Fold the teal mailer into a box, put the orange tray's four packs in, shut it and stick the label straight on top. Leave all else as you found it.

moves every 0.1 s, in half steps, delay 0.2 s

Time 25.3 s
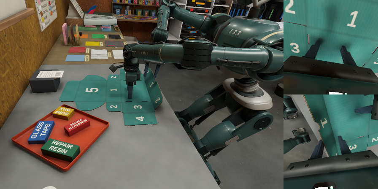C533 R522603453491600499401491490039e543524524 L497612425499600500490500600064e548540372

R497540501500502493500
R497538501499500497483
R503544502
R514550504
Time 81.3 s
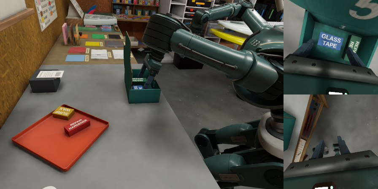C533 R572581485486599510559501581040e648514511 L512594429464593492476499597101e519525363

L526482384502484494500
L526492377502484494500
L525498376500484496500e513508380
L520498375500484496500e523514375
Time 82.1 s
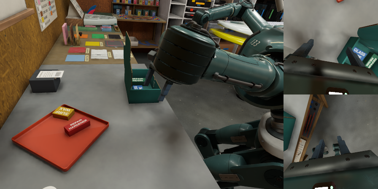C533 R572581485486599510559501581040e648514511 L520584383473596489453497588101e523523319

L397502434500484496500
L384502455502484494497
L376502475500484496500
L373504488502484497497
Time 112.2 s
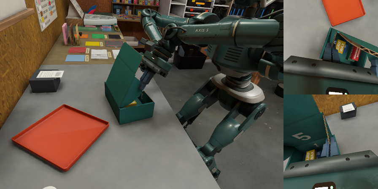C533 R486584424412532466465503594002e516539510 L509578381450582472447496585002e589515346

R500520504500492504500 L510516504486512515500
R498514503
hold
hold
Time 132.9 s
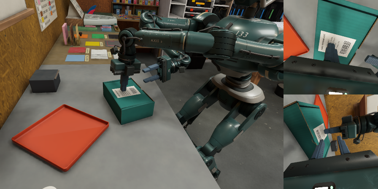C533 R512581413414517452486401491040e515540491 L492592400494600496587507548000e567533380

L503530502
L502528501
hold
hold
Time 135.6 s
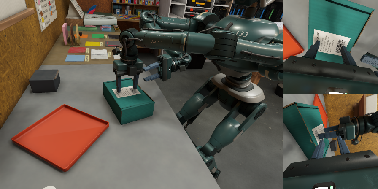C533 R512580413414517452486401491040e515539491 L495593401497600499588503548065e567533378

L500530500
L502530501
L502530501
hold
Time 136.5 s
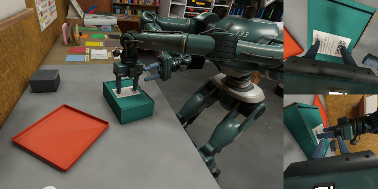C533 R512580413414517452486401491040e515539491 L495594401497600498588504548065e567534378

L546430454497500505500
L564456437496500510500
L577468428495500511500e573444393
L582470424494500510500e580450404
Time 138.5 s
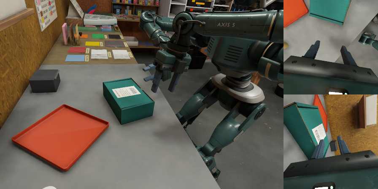C533 R512580413414517452486401491040e515539491 L527572371482598490586520547065e601511338

done
